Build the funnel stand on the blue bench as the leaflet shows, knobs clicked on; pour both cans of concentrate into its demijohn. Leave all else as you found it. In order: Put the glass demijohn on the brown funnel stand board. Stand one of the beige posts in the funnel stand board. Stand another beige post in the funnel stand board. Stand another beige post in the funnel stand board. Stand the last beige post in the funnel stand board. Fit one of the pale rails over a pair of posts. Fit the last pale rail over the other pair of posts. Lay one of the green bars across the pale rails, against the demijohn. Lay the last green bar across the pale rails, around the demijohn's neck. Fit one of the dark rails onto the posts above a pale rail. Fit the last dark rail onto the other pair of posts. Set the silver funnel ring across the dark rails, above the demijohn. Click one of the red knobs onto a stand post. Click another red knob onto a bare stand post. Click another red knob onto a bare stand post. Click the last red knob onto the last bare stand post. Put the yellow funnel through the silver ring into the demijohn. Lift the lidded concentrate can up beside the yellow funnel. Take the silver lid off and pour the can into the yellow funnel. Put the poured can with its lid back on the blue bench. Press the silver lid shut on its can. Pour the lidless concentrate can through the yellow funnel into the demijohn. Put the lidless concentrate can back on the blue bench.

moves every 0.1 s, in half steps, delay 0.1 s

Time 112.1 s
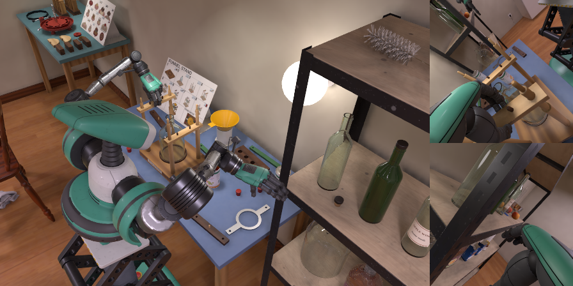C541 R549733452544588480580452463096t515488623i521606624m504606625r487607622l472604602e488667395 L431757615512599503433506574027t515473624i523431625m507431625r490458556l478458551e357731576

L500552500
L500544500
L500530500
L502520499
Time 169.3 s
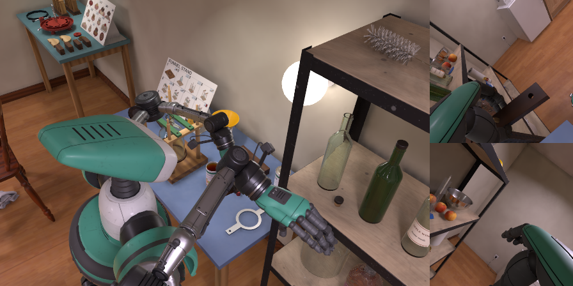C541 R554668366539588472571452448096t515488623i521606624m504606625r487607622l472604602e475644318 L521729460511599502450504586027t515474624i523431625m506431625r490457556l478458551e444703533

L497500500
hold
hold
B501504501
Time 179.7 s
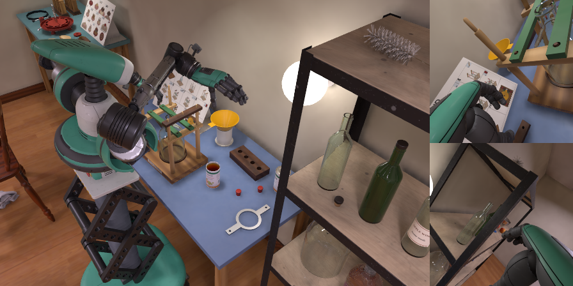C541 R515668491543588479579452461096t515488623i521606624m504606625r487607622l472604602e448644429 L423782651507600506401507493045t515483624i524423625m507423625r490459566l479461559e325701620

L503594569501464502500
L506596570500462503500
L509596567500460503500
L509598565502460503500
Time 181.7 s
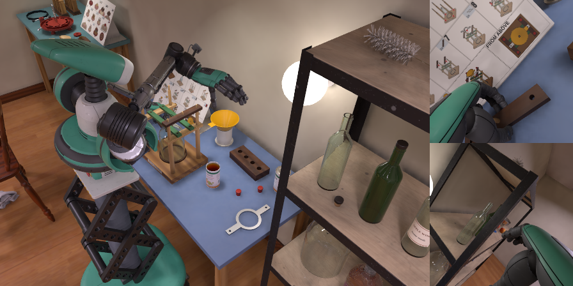C541 R515668491543588479579452461096t515488623i521606624m504606625r487607622l472604602e448644429 L424828675500600509415504447032t515476624i524430625m506430625r490459565l479461559e348725628

L500500500t502482496i499509498m500509498l501500497
Lt501485497m500508498r500500497l501499497
Lm500508498r500500497l501499497
Lt501486496i499508498r500500497
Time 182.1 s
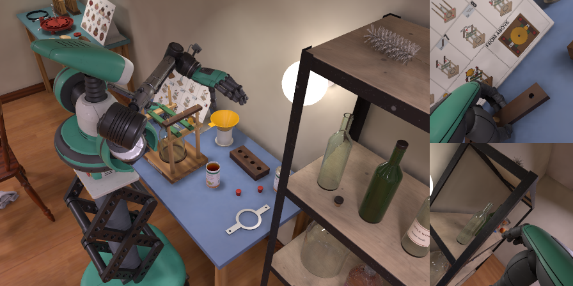C541 R515668491543588479579452461096t515488623i521606624m504606625r487607622l472604602e448644429 L424828675500600509415504447027t515473624i524431625m506431625r490459562l479460555e348725628

Lr500500497l500500498
Ll500500498
L500490500r500499497l500500498
L500472500
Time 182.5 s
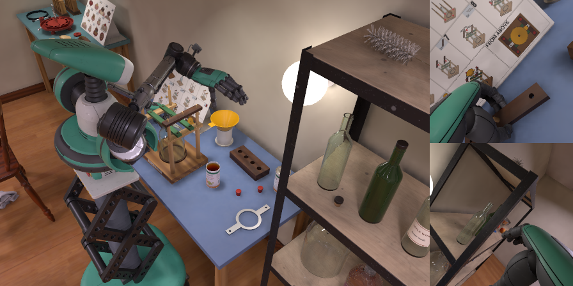C541 R516668491543588479579452461096t515488623i521606624m504606625r487607622l472604602e448644429 L424827675500600509415504447027t515473624i523431625m506431625r490459558l479460553e348725628

L500448497500506500500
L502426489500514500500r499499499l500499499
L504408478502524499500
L506398467502534499500
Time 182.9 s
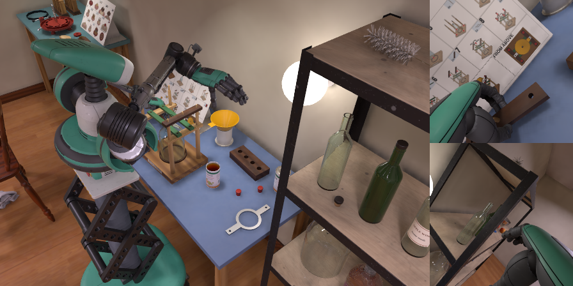C541 R516668491543588479579452461096t515488623i521606624m504606625r487607622l472604602e448644429 L425814673501600510411505455027t515473624i523431625m506431625r490458557l479459551e343716629

L505392459503538500500
L507390458501540502500r500499499l500499499
L509390457500540500500
L511390457500542500500
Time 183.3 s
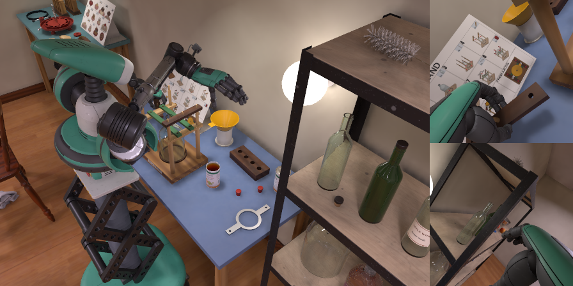C541 R515668491543588479579452461096t515488623i521606624m504606625r487607622l472604602e448644429 L426792665503599511402505480027t515473624i523431625m506431625r490457556l478458551e333706626

L509390457500540500500
L510388459500540500500
L510388459500540503500
L510390459500540503500
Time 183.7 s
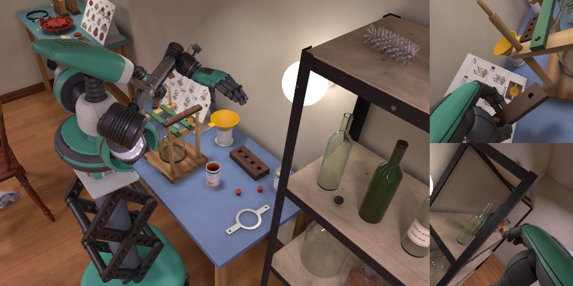C541 R515668491543588479579452461096t515488623i521606624m504606625r487607622l472604602e448644429 L428768655506599511401505511027t515473624i523431625m506431625r490457556l478458550e328702623

L509390457498540501500
L509392454498538501500
L509392451498538501500
L509396447498538501500
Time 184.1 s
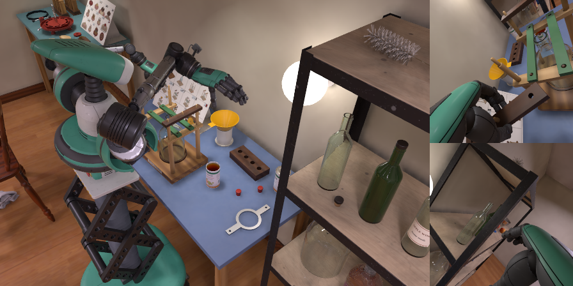C541 R515668491543588479579452461096t515488623i521606624m504606625r487607622l472604602e448644429 L430749647508599510406504533027t515473624i523431625m506431625r490457556l478458550e327700622

L509400440498540501500
L509408430498540501500
L508420418497538502500
L504440406497536502500t500486496
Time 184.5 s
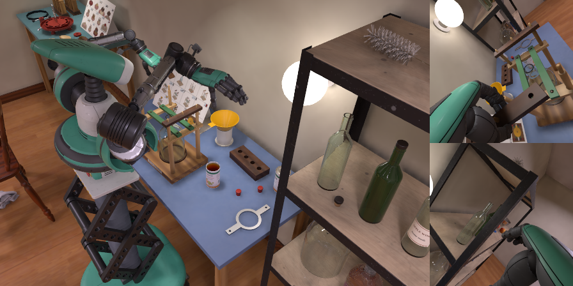C541 R515668491543588479579452461096t515488623i521606624m504606625r487607622l472604602e448644429 L431731633510599507418504557027t515473624i523431625m506431625r490457556l478458550e330699624

L502468407497534502500
L500498421498530501500
L499524444497522500500
L500540468497512500500
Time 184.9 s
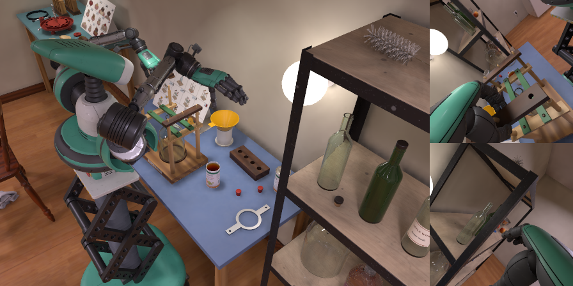C541 R516668491543588479579452461096t515488623i521606624m504606625r487607622l472604602e448644429 L432729617510599504432504573027t515474624i523431625m506431625r490457556l478458550e332700625

L499536488
L499518498500502500500
hold
hold
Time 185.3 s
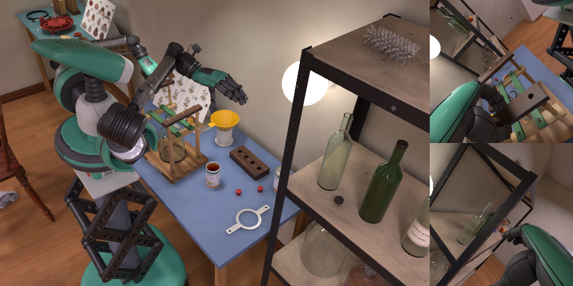C541 R515668491543588479579452461096t515488623i521606624m504606625r487607622l472604602e448644429 L431734616510599503433504575027t515474624i523431625m506431625r490457556l478458550e332700625

hold
L500502500
L500506497499498498500
L499510496499496498500
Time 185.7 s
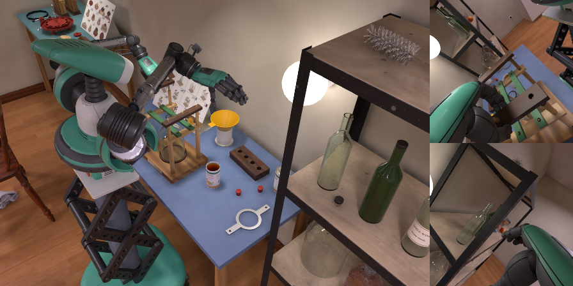C541 R516668491543588479579452461096t515488623i521606624m504606625r487607622l472604602e448644429 L432734616510599503433505574027t515474624i523431625m506431625r490457556l478458550e331700625

L499510496500496497500
L499510496
L499510496
L499510498
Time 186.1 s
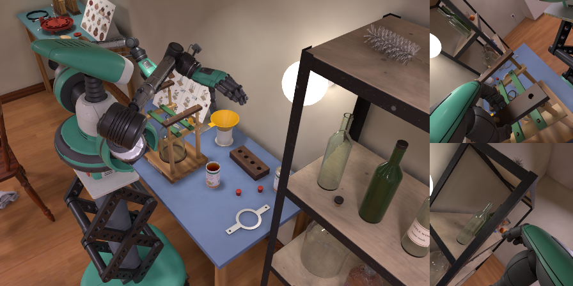C541 R515668491543588479579452461096t515488623i521606624m504606625r487607622l472604602e448644429 L431737615511599504432505573027t515474624i523431625m506431625r490457556l478458550e330700624

L499510498
L500510500
L500512500
L500512500
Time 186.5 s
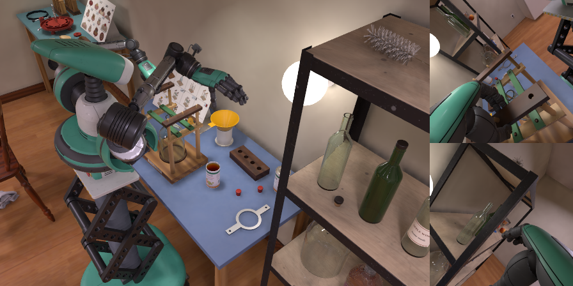C541 R515668491543588479579452461096t515488623i521606624m504606625r487607622l472604602e448644429 L431739615511599503432505573027t515474624i523431625m506431625r490457556l478458550e330700624

L500510500
L500510500
L500510500
L499510498
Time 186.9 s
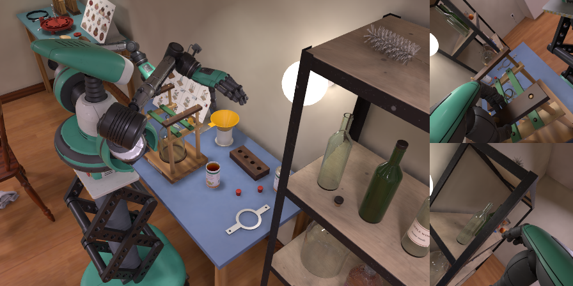C541 R515668491543588479579452461096t515488623i521606624m504606625r487607622l472604602e448644429 L431741615511599503432505573027t515474624i523431625m506431625r490457556l478458550e330700624

L499510498
L500512500
L500512500
L500508500
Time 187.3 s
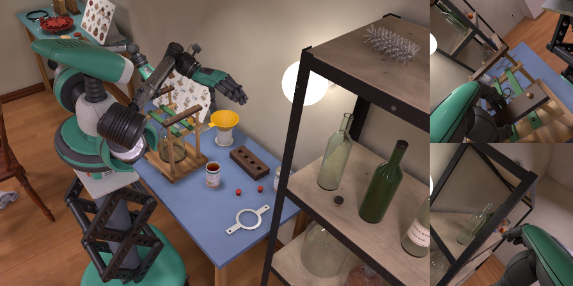C541 R515668491543588479579452461096t515488623i521606624m504606625r487607622l472604602e448644429 L431744615511599503432505573027t515474624i523431625m506431625r490457556l478458550e329700624

hold
hold
Lt501493499i500504500m500504499
L500498500t501500500i500501500m500501500
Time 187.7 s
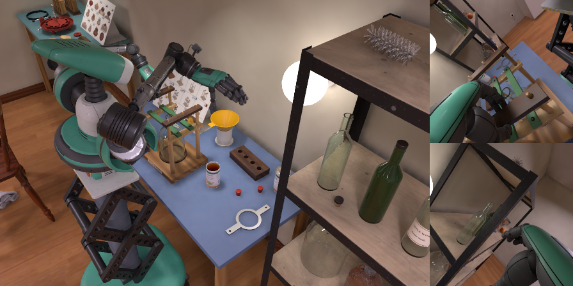C541 R515668491543588479579452461096t515488623i521606624m504606625r487607622l472604602e448644429 L431744615511599504432505573028t515474624i524431625m506431625r490457556l478458550e329700624

Lt500501500i500499500m500499500
Lt500501500i500498500m500498500
Lt500501500i500497500m500497500
Lt500502500i500497500m500497500
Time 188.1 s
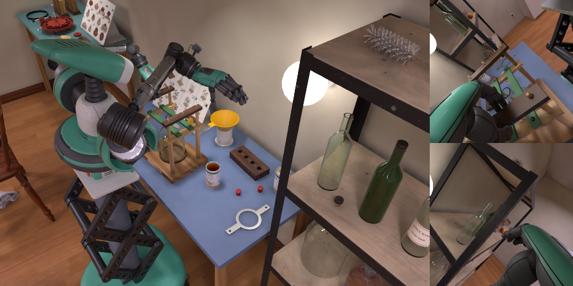C541 R516668491543588479579452461096t515488623i521606624m504606625r487607622l472604602e448644429 L431744615511599504432505573032t515476624i524429625m507429625r490457556l478458550e329700624

Lt500507500i500494500m500494500r500501504l500501503
Lt500507500
Lr500503504l501502506
Lr500501505l501501503
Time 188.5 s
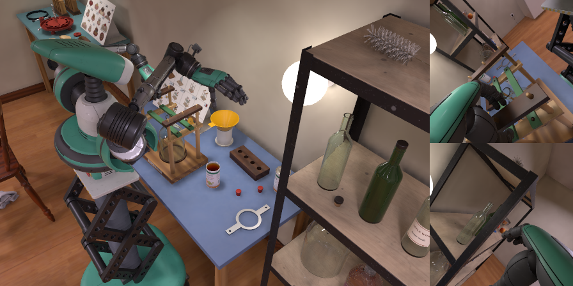C541 R515668491543588479579452461096t515488623i521606624m504606625r487607622l472604602e448644429 L431744615511599504432505573044t515483624i524423625m507423625r490459560l478460554e329700624

L499490498r500501505
L496470498r500500504l500500502
L494452502
L489442508500498500500r500500502
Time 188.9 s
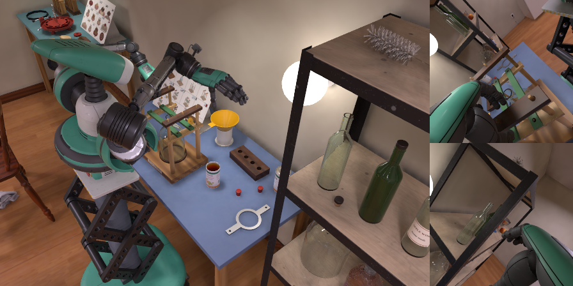C541 R516668491543588479579452461096t515488623i521606624m504606625r487607622l472604602e448644429 L431739615512599504432505573045t515483624i524423625m507423625r490460565l478460557e329700623

L479448525r500500501l500500502
L464462546
L453484565l501500501
L446502576
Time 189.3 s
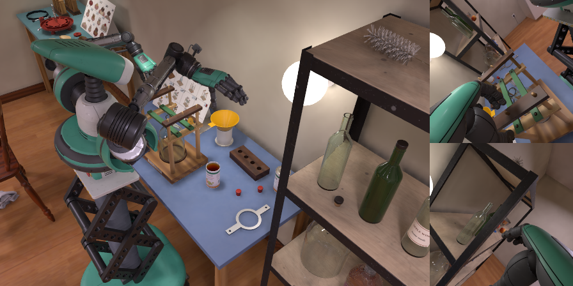C541 R516668491543588479579452461096t515488623i521606624m504606625r487607622l472604602e448644429 L423731625512599504431506572045t515483624i524423625m507423625r490460566l479461559e325698621

L450514570
L460518554
L476514532
hold
